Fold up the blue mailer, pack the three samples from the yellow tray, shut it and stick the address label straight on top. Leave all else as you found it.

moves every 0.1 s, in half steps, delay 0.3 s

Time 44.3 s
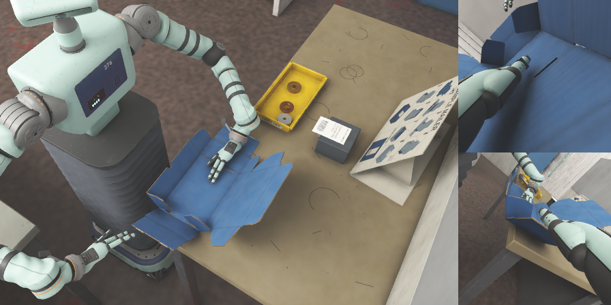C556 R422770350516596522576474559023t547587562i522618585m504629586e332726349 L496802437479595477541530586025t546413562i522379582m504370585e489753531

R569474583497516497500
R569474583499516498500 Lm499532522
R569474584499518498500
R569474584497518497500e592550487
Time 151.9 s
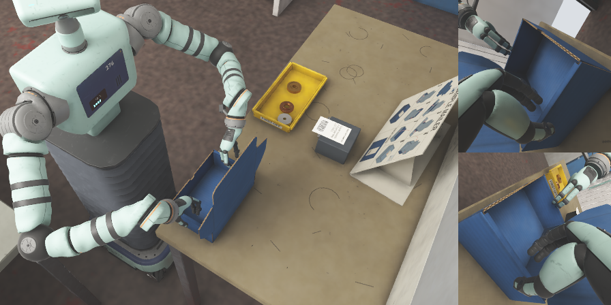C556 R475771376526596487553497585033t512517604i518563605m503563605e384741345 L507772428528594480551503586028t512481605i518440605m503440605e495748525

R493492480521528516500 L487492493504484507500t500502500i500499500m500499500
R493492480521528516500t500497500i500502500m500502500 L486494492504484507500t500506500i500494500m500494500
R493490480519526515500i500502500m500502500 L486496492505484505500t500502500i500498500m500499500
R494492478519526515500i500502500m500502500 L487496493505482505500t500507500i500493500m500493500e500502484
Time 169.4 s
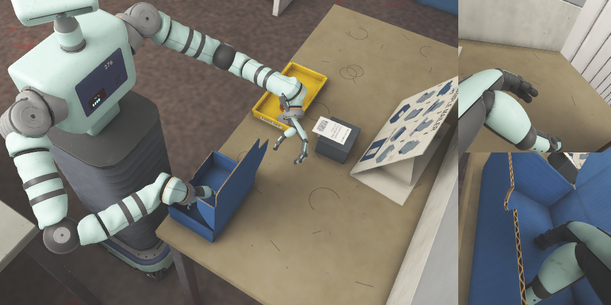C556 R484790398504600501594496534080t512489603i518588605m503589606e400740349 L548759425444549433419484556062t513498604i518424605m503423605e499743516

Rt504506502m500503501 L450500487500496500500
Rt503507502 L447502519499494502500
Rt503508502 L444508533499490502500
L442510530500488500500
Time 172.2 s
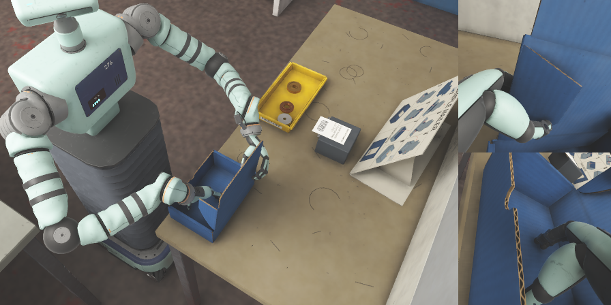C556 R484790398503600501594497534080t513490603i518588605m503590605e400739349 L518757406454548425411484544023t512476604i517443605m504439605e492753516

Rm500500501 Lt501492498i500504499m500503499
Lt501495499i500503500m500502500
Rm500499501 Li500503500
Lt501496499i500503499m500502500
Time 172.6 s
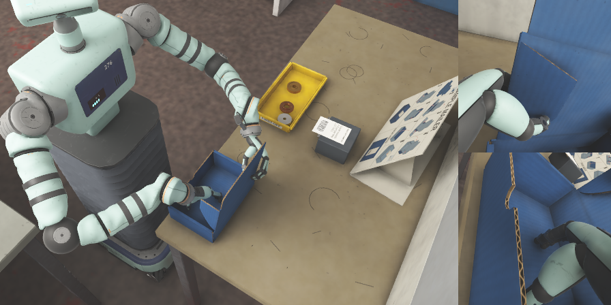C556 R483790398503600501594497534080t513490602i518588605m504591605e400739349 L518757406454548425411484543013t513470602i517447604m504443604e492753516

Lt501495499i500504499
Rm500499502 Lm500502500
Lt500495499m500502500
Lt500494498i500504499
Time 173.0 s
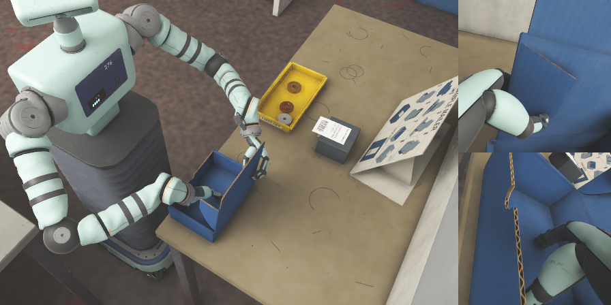C556 R483790398503600501594497534080t513490602i518588605m504591605e400739349 L518758406455548425411484543009t513468602i517449604m504445604e492753515

L504500501m500502500
Rm500498501 Lt501494498i500505499
hold
L504500501t501493498
hold
Lt500493498
Lt500494498i500504499
Rm499497502 Lt500495499i500503500
Lt500496499i500502500
Lt500497499
Rm500497502 Lt500499499i499501499m500499500
Lt499500500i499500500
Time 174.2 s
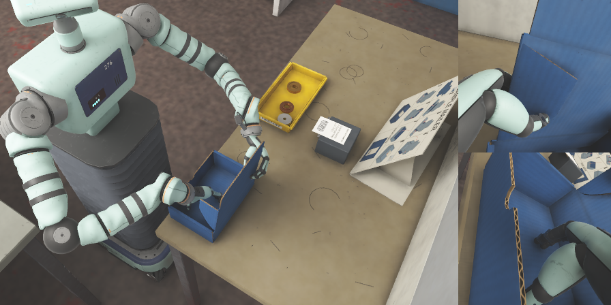C556 R483790398503600501594497534080t513490602i518588605m503590605e400739349 L518758406455548425411484543007t513468603i518450605m504448604e492753516

hold
Rm500496502 Lt500498500
Lt501497499i500502499m500501500
hold
Lt500498500i500501500
hold
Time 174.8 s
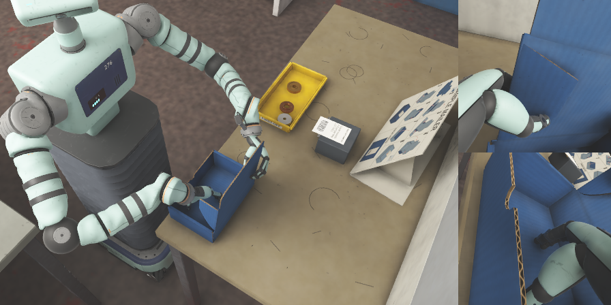C556 R483790398503600501594497534080t513490602i518588605m503590605e400739349 L518758406455549425411484543009t513469604i517449605m504447604e492753516

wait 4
Rm500495502 Lt500499500
hold
Lt499500500i501500500
hold
Lm500500501
Lt501500500
L502500501t501500500
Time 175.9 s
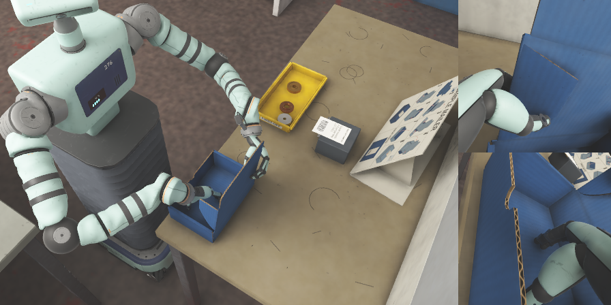C556 R484790398503600501594497534080t513490602i518588605m503590605e400739349 L518758406455549425411484543008t512470604i518450605m504448605e492753516

L501500502t500502500i500498500m500499500
L502500507t500504500i500497500m500498500
L502500507t500507500i500494500m500496500
L500500506t500504500i500497500m500498500
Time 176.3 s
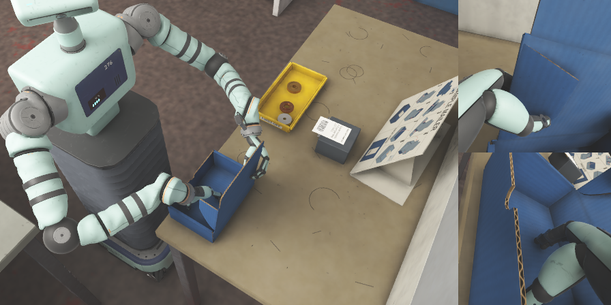C556 R484790398503600501594497534080t513490602i518588605m503590605e400739349 L518758406455548425411484543010t513471605i518449605m504447606e492753516

Rm500494501 L500500506500502500500t500508499i500494500m500495499
L502500507t500504499i500497500m500498500
L502500509t500508499i499494500m500494500
Rt503505501 L502500509t500504500i499497500m500497500
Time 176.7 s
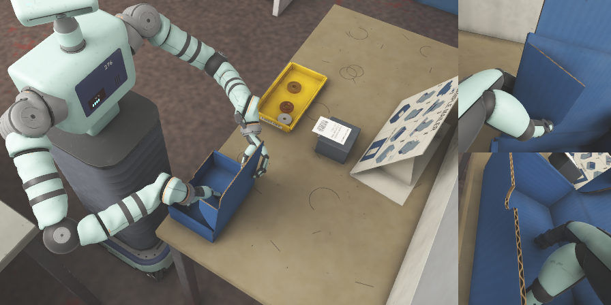C556 R484790398503600501594497534080t513490602i518588605m503590605e400739349 L518758408454549425411484544021t512478605i518444605m504444606e492753517

L502500509t501508500i500494500m500494500
L503500511t501505500
L505500514t501507500i500494500m500494500
Rm500494503 L506500518
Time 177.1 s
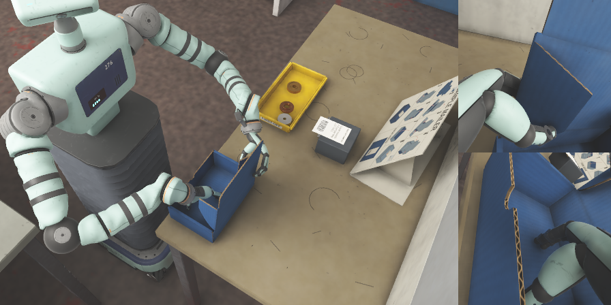C556 R484790398503600501594497534080t513489602i518588605m503590604e400739349 L518758409454549426412484544033t512485604i518439605m504439605e492753519

L508500525500502500500t500506500i500494500m500494500
L515498537
L525492561t500501500i500496500m500496500
L525484571501504496500t500499500
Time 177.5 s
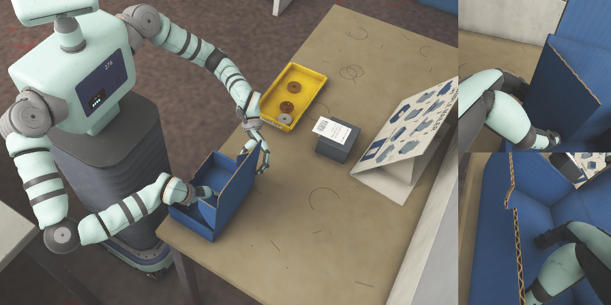C556 R484790398503600501594497534080t513489602i518588605m503590605e400739349 L519758413454549426412484544048t513493604i518433605m504433605e491753522

L505468553504514485500
L485456533507522475500i500499500m500499500
L479452525508524471500
L479452525510524472500i500499500m500499500e513468520
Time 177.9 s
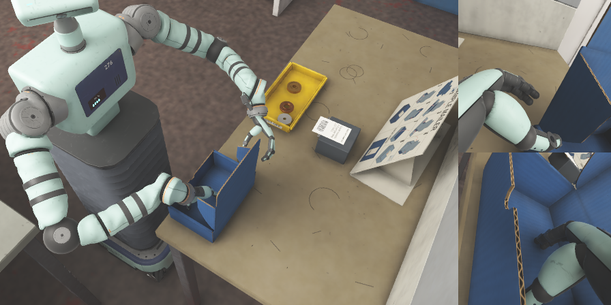C556 R484790398503600501594497534080t513489602i518588605m503590605e400739349 L523756426453551427413487547054t513495604i518428605m504428605e492750532

L479452525510524472500
L477452525508526471500i500499500m500499500
L477452525508526471500
L477452523508524471500t500501500i500499500m500499500
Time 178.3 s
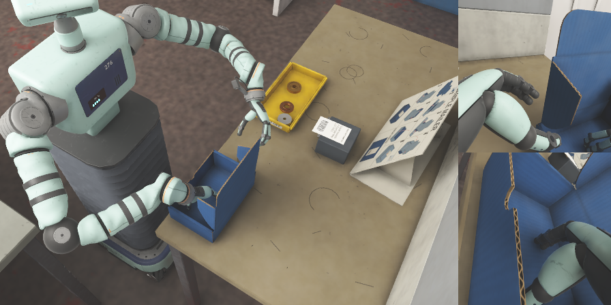C556 R484790398503600501594497534080t513489602i518588605m503590605e400739349 L518746432454565439421501561054t513494604i518427605m504427605e494742538

L478452521508524471500
L478452511506524470500m500499500
L482454491502522469500
L484458467500518469500
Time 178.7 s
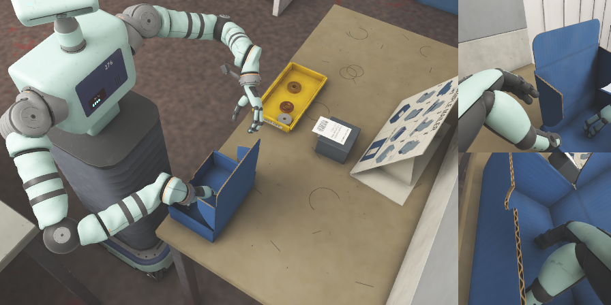C556 R484790398503600501594497534080t513489602i518588605m503590605e400739349 L513736438461578451435514575055t513495604i518426605m503427605e497734543

L487462439494516467500
L490464421490516466500
L491464417490516466500e518510416
L491464417488514468500
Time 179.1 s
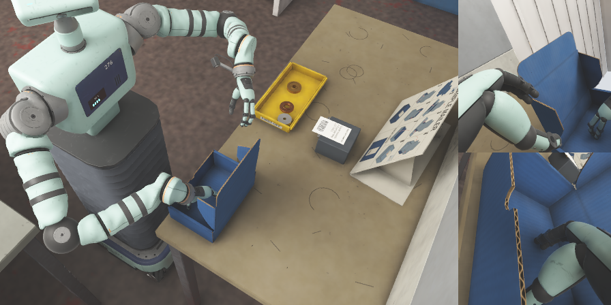C556 R484790398503600501594497534080t513489602i518588605m503590605e400739349 L509727434474587457452527584056t513495604i518426605m503426605e501728540

L492466415488514468500
Rm500495502 L491468417488514466500
L491468417488514466500
L492470430489512472500
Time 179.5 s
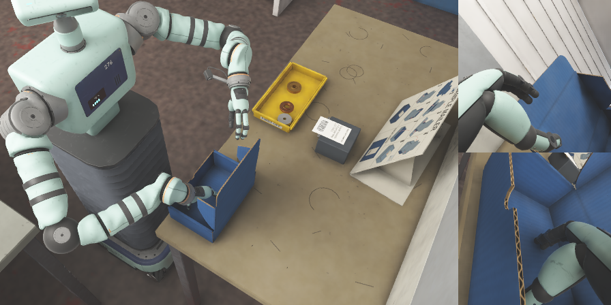C556 R484790398503600501594497534080t513489602i518588605m503590605e400739349 L507719416491588453472543586056t513495604i518426605m503426605e505729522

L498484462492506483500
hold
hold
hold
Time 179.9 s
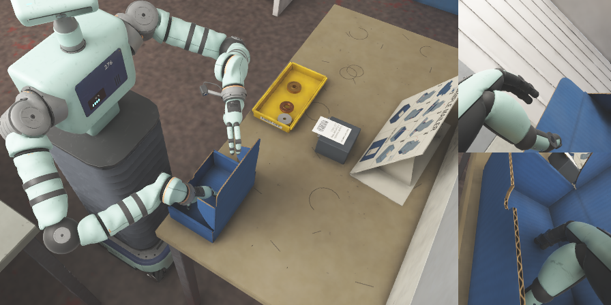C556 R484790398503600501594497534080t513490602i518588605m504590605e400739349 L506713400505585447491553584056t513495604i518426605m503426605e506727506

hold
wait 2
L502498501
hold
Rm500495501
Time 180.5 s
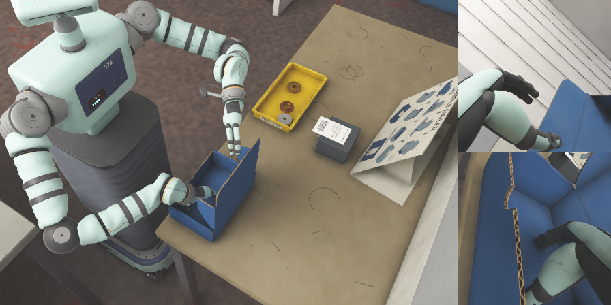C556 R484790398503600501594497534080t513490602i518588605m504590605e400739349 L506713399506584446492554583056t513495604i518426605m503426605e506728504

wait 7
Rm500494503
hold
L519506491
L549518472
L552542468
L530570481
